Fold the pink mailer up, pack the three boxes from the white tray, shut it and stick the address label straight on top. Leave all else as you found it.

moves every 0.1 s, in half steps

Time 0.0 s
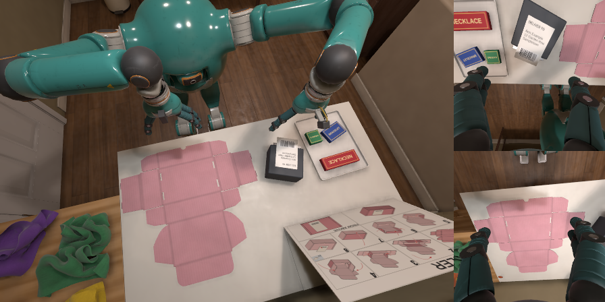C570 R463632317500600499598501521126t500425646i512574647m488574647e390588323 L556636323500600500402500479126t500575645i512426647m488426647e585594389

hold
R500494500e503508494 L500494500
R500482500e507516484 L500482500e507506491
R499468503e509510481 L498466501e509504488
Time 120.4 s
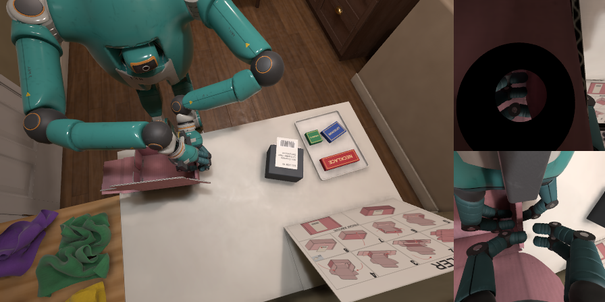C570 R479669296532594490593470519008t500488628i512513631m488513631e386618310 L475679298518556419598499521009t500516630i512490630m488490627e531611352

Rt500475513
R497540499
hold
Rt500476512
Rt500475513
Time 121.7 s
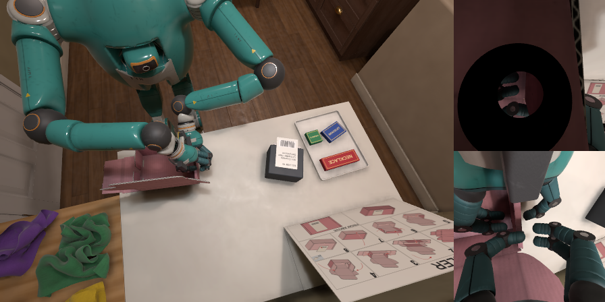C570 R479669296533594491593469519010t500485628i512513631m488513631e385618310 L475679298518557419598499521030t500525630i512477630m488477630e535624358

Rt500479511 Le507568540
Le503570540
Rt500480511 Le497570541
Le492570542
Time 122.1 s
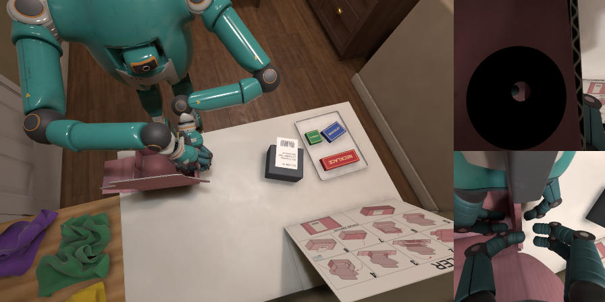C570 R479669296533594491593469519010t500485628i512513631m488513631e385618310 L475678298517556419598499520030t500525630i512477630m488477630e536639367

R497538499 Le486570543
Rt500481511 Le479570543
Le474568543
L503502498e468566544
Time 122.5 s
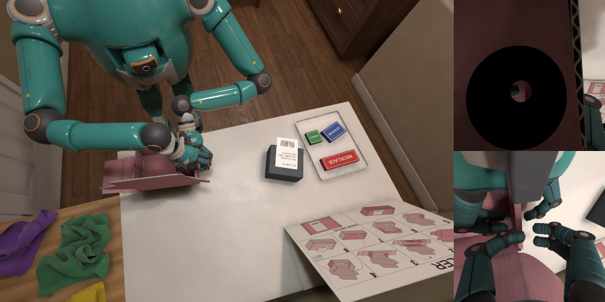C570 R479669296533594491593469519010t500485628i512513631m488513631e385618310 L475678297517556419598499520030t500525630i512477630m488477630e532654377

Le462566546
Rt500481511 Le455564545
R497538499502500499500t500482511 Le456554540
R497536499503500494500 L502502499500500500500
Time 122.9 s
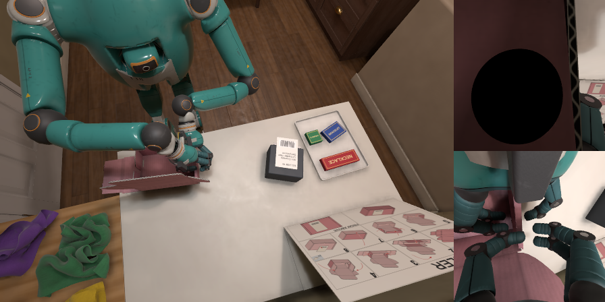C570 R479669296534594491593468519010t500486627i512513631m488513631e385619310 L475678298517556419598499520030t500525630i512477630m488477630e523668386

R496536500504498486500 L501502502504502502500
R496536500503498485500 L500500504507510508500
R496534500504498486500t500482511 L499498510511516515500
R497534499504500491500 L498496517516520519500
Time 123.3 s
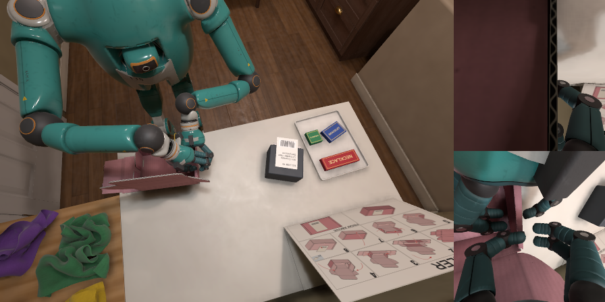C570 R479669296543590493589459520010t500486627i512513631m488513631e380622309 L475678299509561421599504514030t500525630i512477630m488477630e526667388

R497534499504500495500 L498494520518524519500
L498494520519526521500
R497536499502500499500 L498492520520524523500e535476516
L499490522520524523500e531478517
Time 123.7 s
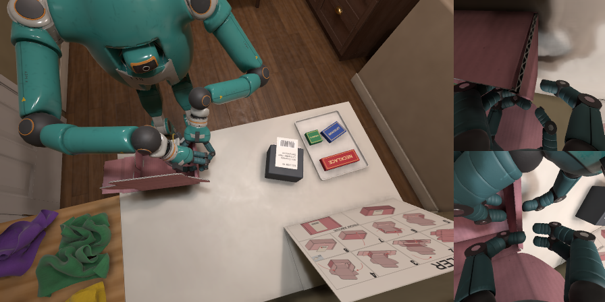C570 R479669296546589493588456520009t500486627i512513631m488513631e378623309 L474676305485571431598519498030t500525630i512477630m488477630e534662391

Rt500482512 L498486524519522524500e532476516
L498482529518520527500
Rt500482512 L499478531519518528500
L506476529519518528500
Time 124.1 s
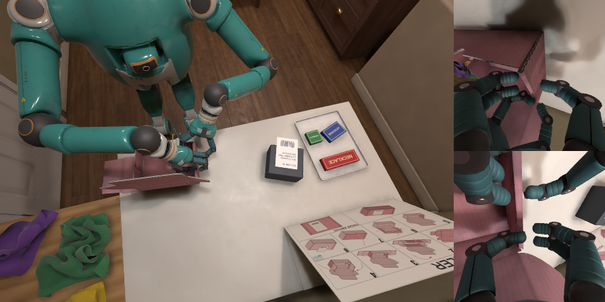C570 R479669296546589493588456520009t500487627i512513631m488513631e378623309 L472672312461574445592538487030t500525630i512477630m488477630e541656395

L519478528521516527500
Rt500481512 L539486526523514528500
R500534500503500501500 L556492520525510527500
L568498513527506526500
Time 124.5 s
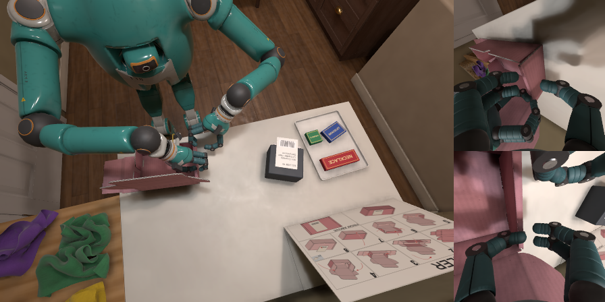C570 R479669296546589493588456520009t500487627i512513631m488513631e378623309 L480668318442572462580558486030t500525630i512477630m488477630e548650402

L568502509526502524500
Rt500480512 L549504504527496522500
L528506497529488518500
L514506492530482512500
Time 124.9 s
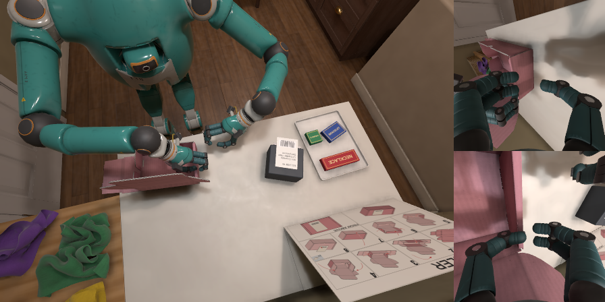C570 R479669296546589493588456520009t500487627i512513631m488513631e378623309 L490668320431568474570572502030t500525630i512477630m488477630e550648404

L506508490529480511500
L503508489529480511500
L500508488529478511500
L501508490529478511500
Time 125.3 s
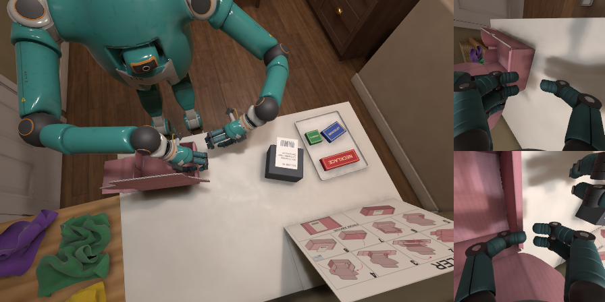C570 R479669296546589493588456520009t500487627i512513631m488513631e378623309 L491669318430568478562573529030t500525630i512477630m488477630e549648401

Rt500479512 L503508489529478511500
L503508489529478511500
L503508489529480511500
L503510489528480512500
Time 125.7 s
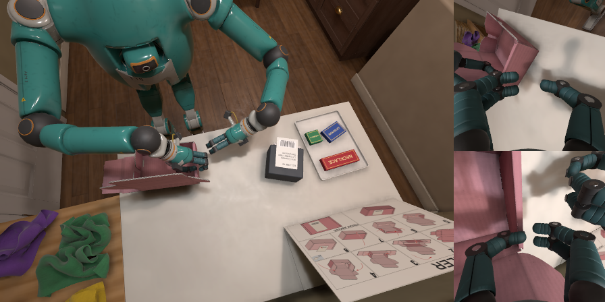C570 R479669296546589493588456520009t500487627i512513631m488513631e378623309 L491670316428566482549568554030t500525630i512477630m488477630e549647398

L503508489528478512500
L503508489529478511500
Rt500479512 L503508489529478511500
L503508489529478511500
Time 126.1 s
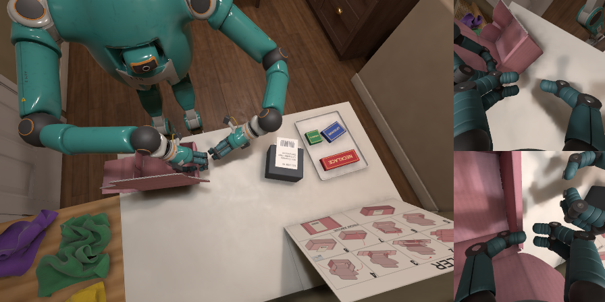C570 R479669296546589493588456520009t500487627i512513631m488513631e378623309 L491672314425564484533557575030t500525630i512477630m488477630e548648396

L503508489529478511500
Rt500478512 L503508489528478512500
L503508489528478512500
L501508490529480511500
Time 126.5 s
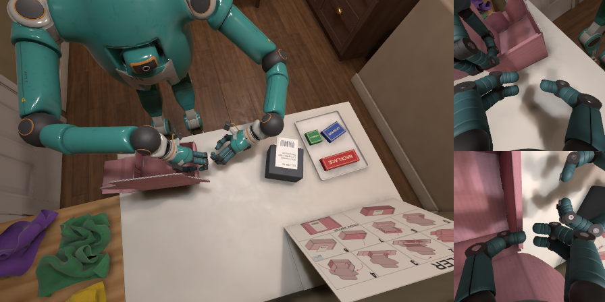C570 R479669296546589493588456520009t500487627i512513631m488513631e378623309 L491673313422561485515541590030t500525630i512477630m488477630e547648394

L501508490529480511500
L503508489529478511500
L503508489527478510500
L504508491524482509500
